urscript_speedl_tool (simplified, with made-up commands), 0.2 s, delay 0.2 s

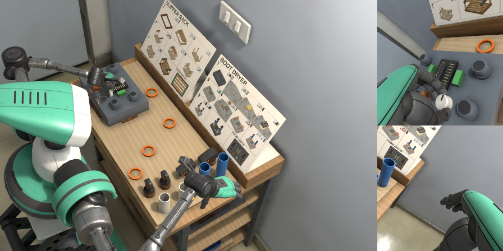R 160 1273 737, 0 100 0, 84 0 54, 96, tips 15 -12 123, 21 106 124, 4 106 125, -13 107 122, -28 104 102. L -277 1458 1365, 1 100 0, -12 0 -99, 19, tips 15 -28 124, 24 -62 125, 6 -62 125, -10 -42 56, -22 -41 51. Base. Camera 2378, 4 77 63, 100 -5 0

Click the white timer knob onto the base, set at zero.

right: speedl(in_tool([0.000, 0.000, 0.000, 0.00, 0.00, 0.00]), a=5)
right: rq_move(0)
right: set_thumb([0.000, 0.000, 0.000])
right: set_index([0.000, 0.000, 0.000])
right: set_middle([0.000, 0.000, 0.000])
right: set_ring([0.000, 0.000, 0.000])
right: set_little([0.000, 0.000, 0.000])
left: speedl(in_tool([-0.042, -0.022, 0.097, 0.00, 0.00, 0.00]), a=5)
left: rq_move(245)
left: set_thumb([0.000, 0.000, 0.000])
left: set_index([0.000, 0.000, 0.000])
left: set_middle([0.000, 0.000, 0.000])
left: set_ring([0.000, 0.000, 0.000])
left: set_little([0.000, 0.000, 0.000])
set_base([0.000, 0.000, 0.00])
